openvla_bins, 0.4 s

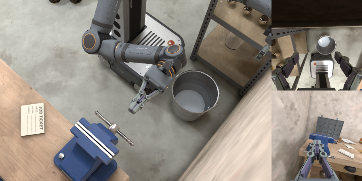R -3 49 841, -58 69 -43, -79 -61 8, 0. L 564 -173 1271, -2 41 91, -66 68 -31, 106. Camera 1795, 2 -41 -91

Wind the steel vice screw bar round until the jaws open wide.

122 132 134 97 144 158 0 128 128 128 128 128 128 255
